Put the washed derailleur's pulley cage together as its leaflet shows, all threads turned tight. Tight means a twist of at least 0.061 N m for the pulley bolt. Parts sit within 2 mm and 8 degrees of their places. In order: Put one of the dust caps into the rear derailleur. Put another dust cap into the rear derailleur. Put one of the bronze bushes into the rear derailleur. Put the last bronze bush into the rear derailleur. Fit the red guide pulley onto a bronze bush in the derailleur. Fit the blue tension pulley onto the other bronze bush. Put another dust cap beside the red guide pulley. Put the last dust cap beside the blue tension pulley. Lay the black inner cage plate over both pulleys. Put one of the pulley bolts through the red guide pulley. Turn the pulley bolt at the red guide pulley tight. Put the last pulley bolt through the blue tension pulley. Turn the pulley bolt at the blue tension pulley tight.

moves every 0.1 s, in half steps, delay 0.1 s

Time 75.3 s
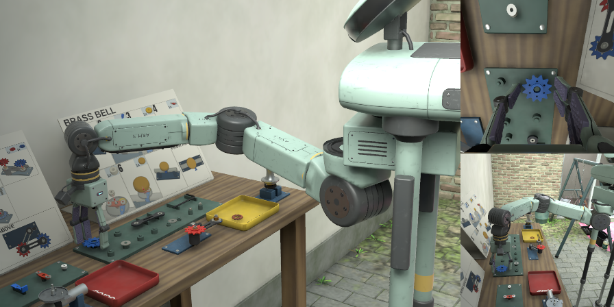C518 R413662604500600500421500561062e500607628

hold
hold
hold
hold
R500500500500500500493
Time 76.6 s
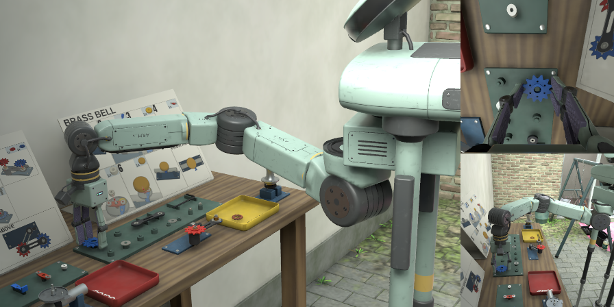C518 R413660604500600500421500561050e500606628

R525448503
R556452508
R584466513
R603480515
R610488516
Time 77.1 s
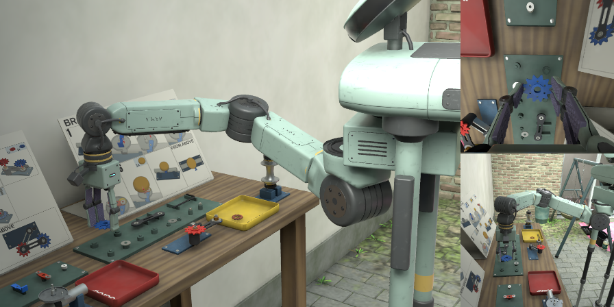C518 R426650606499600500421499561050e514599636

R611494516
R614496515
R612496515
R610494514
R611494516
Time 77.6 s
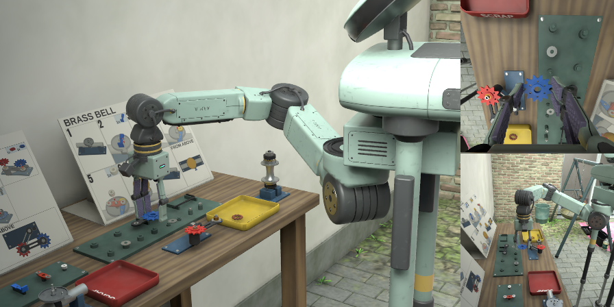C518 R457648610499600501421499561050e540597646

R611494516
R608496515
R600500513
R576512511
R549520507
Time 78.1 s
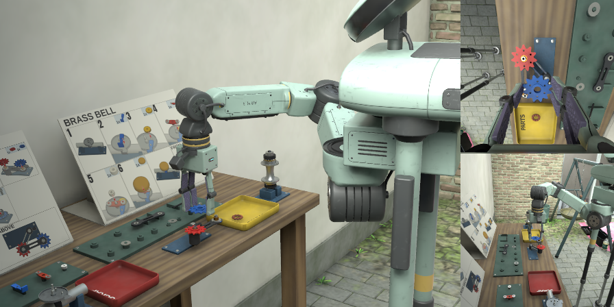C518 R481647613499600500421499561050e565599649

R525520503
R508514502
R500510500
R500508500
hold
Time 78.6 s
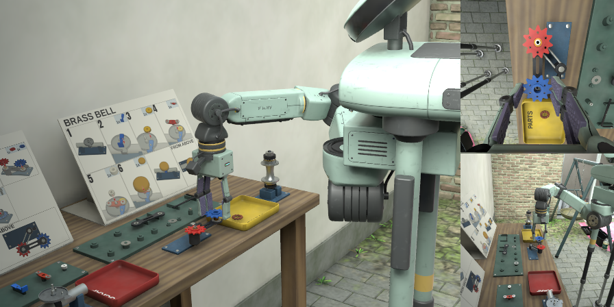C518 R485651614500600500421500561050e568601649

hold
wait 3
R500502500
R500504500
R500506500
hold
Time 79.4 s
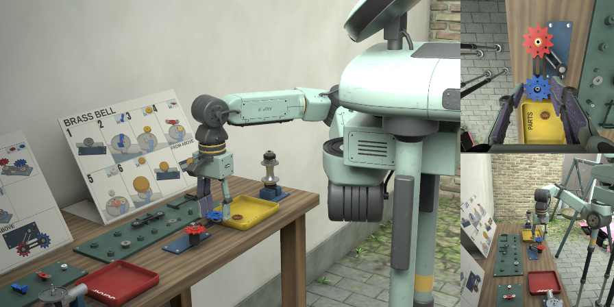C518 R486652614500600500421500561050e568602649

R500504500
hold
hold
R498504499
R498502499
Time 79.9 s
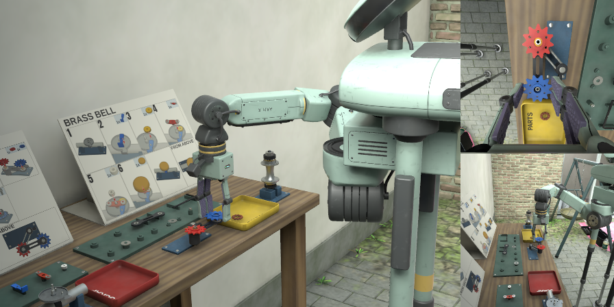C518 R486652614500600500421500561050e568602649

hold
hold
R501500498
R503500499
R502502501
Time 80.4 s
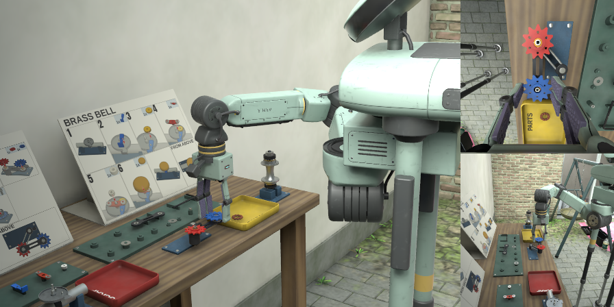C518 R486653614500600500421500561050e568602649

hold
R501502503
R498502504
hold
R497502501
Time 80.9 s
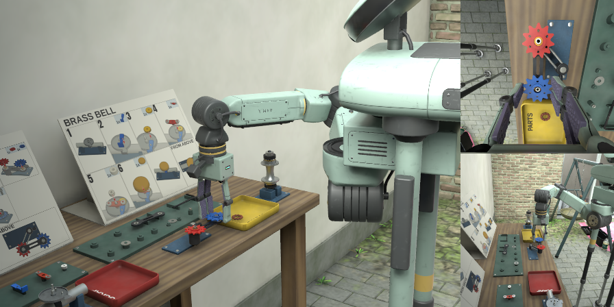C518 R486653614500600500421500561050e568602650

R498502499
R499502497
R499502497
R501502498
R502502501
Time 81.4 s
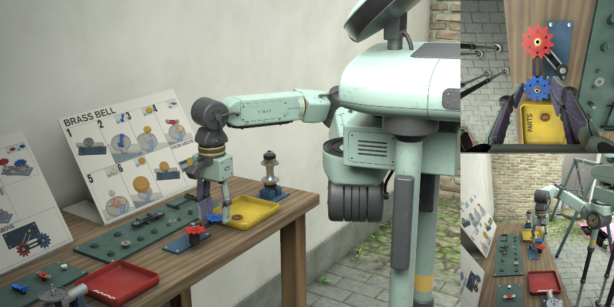C518 R485654614500600500421500561050e568602650

hold
hold
hold
hold
R500502500500500500510
R500502500500500500506
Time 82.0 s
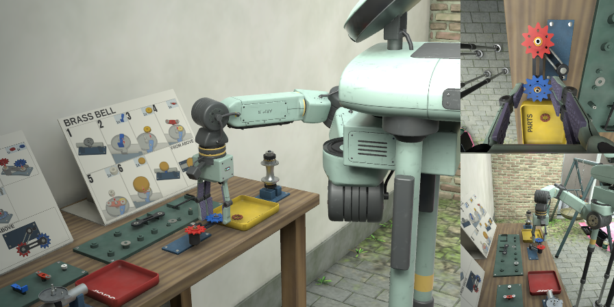C518 R486654614500600500421500561053e568602650

hold
hold
R500496500
R500484500
R496472498500500500472
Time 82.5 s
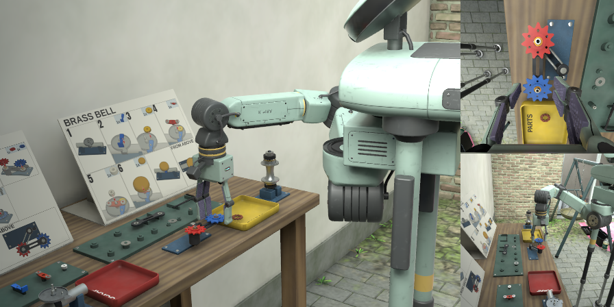C518 R486652614500600500421500561055e568602649

R477468494
R453474487
R424490483
R404502478
R395510475
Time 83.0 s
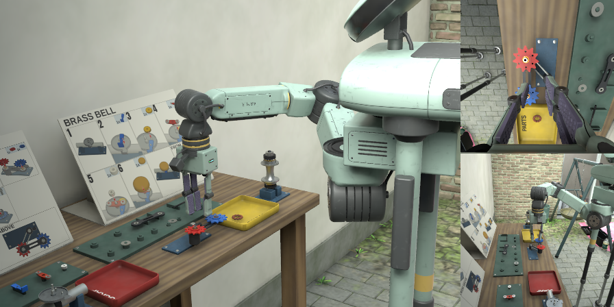C518 R471648611501600500421501561031e552598648

R395512475
R394512473
R394512473
R395514474501502503500
R401516476
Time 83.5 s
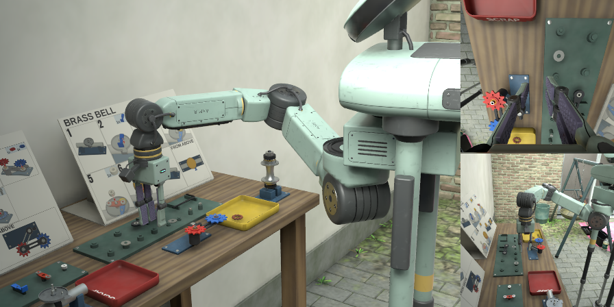C518 R442652604501600500421501562031e526598642

R423522482
R448528489
R473524496
R492512498
hold
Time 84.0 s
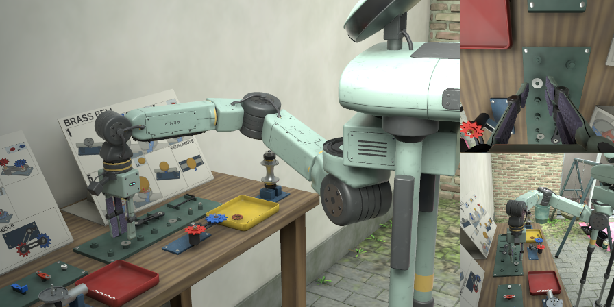C518 R432656601500600500421500562031e515601637

hold
hold
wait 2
R500508500
R498514499
R499518502
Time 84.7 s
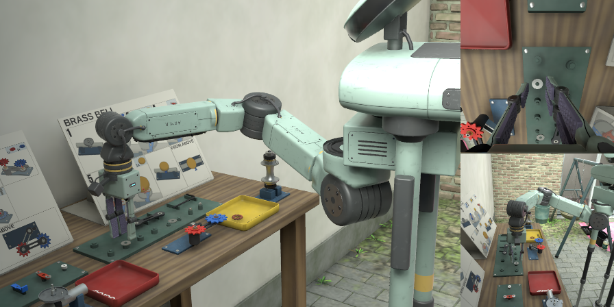C518 R432657601500600500421500562031e515602638

R500516500
R500514500
R500510500
R500506500
hold
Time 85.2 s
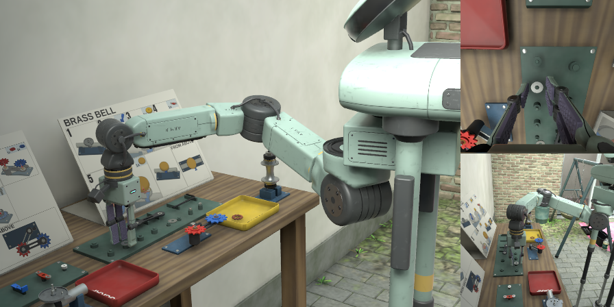C518 R432661601500600500421500562031e515603638

hold
R500500500500500500485
hold
hold
hold
hold
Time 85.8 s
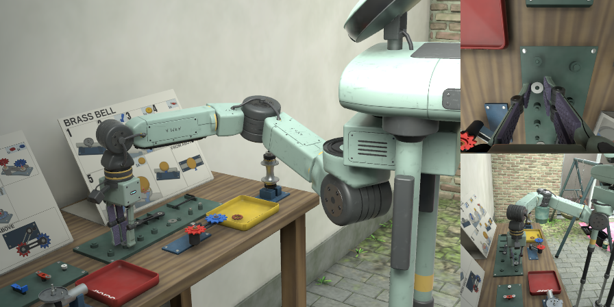C518 R432661601500600500421500562022e515603638

hold
R500500500500500500493
R500500500500500500504
hold
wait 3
R500488500
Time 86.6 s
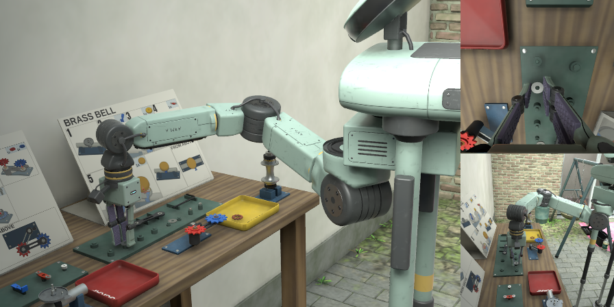C518 R432661601500600500421500562021e515603638

R503474499
R512458499
R529450498
R563454498
R590468496
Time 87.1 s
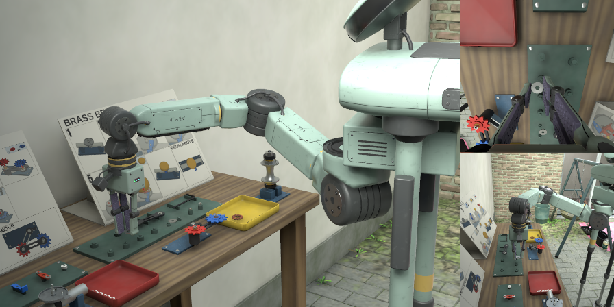C518 R439651601499600500421499562021e520598639

R608480495
R613486493
R611490494
R604496493
R582506494
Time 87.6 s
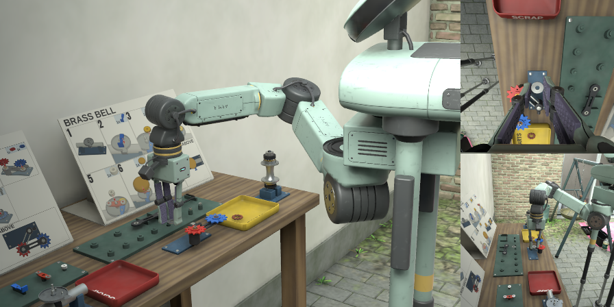C518 R466647599499600501421499562021e543595646

R556514497
R529516498
R509510500
R500504500
R498502499
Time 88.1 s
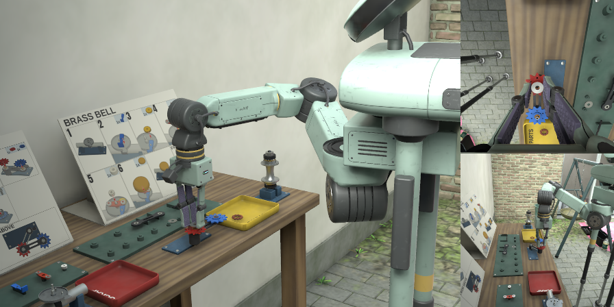C518 R473650599500600500421500562021e549596648

hold
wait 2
R500502500
hold
R500504500
R500504500
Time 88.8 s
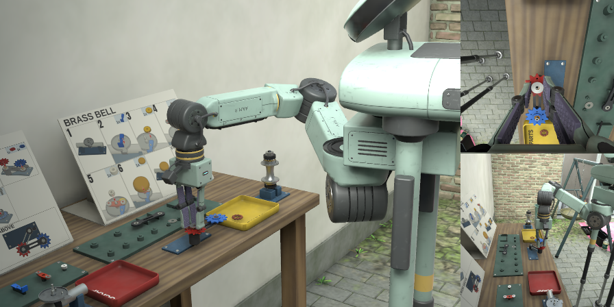C518 R473651599500600500421500562021e549596648

R500504500
R500504500
hold
R500504500
hold
hold
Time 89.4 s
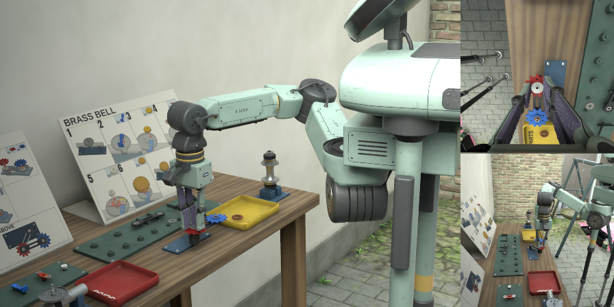C518 R474651599500600500421500562021e549597648

R500500500500500500510
R500500500500500500506
hold
hold
R500498500
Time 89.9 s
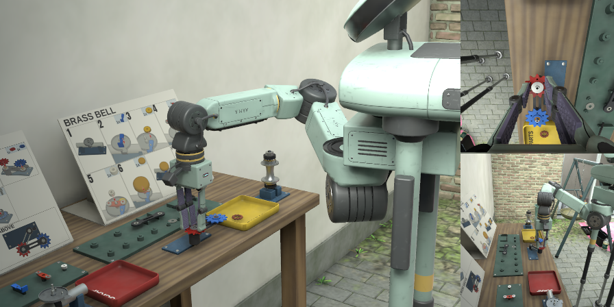C518 R474651599500600500421500562027e549597648

R500492500
R498484504
R491480520500502500500
R479482541500506500500
R467494566498510499500
R459506584500512500500
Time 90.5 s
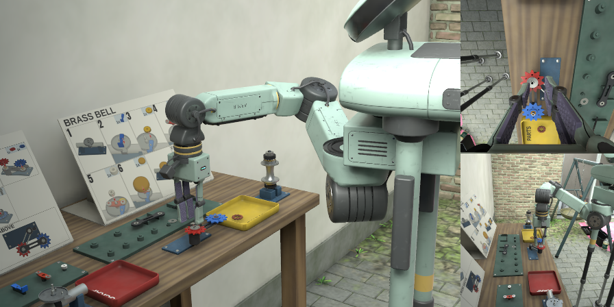C518 R471647604500600500423500564027e550596648

R454516595500512500500
R454516595502512501500
R455518592502512501500
R458522586502512501500
R467528566502510501500
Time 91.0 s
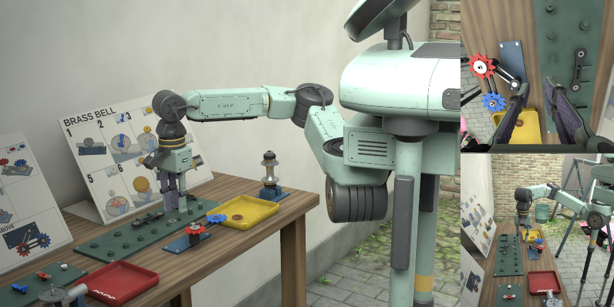C518 R460651628500600499430501572027e546601649

R476528546502506501500
R488520521
R497512507
hold
hold
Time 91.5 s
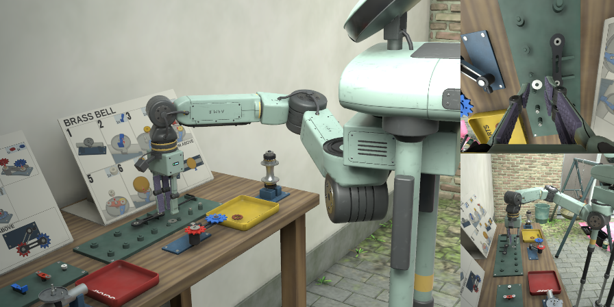C518 R456656636500600500433500574027e545603649

hold
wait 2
R501510498500496500500
R501522498500492500500
R501528498500492500500
R500526500
